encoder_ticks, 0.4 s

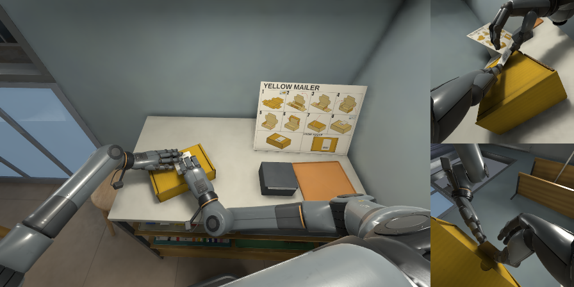R joints 19 38 -74 90 -84 -64 122, 507 -32 110, 87 10 -49, 47 16 87, 24, tips 17 26 124, 25 67 124, 6 67 125, -14 67 121. L joints 31 35 -41 81 87 -52 -58, 572 72 36, 5 -22 -98, -21 95 -22, 29, tips 58 -103 74, 33 -143 97, 6 -154 101, -22 -142 100. Torso joints 793. Base. Head -17 50. Camera 122 -22 693, 61 -19 -77, -29 -96 0
2259,2479,1203,3074,1091,1316,3435,24,17,26,124,25,67,124,6,67,125,-14,67,121,2402,2443,1579,2974,3038,1458,1387,29,58,-103,74,33,-143,97,6,-154,101,-22,-142,100,793,0,0,2048,1856,2618

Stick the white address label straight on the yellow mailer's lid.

2247,2496,1185,3107,1090,1294,3424,23,17,27,123,25,67,124,6,67,125,-14,67,121,2412,2440,1565,2963,3018,1455,1411,26,58,-103,74,33,-142,96,6,-147,108,-22,-145,95,792,0,0,2048,1857,2617
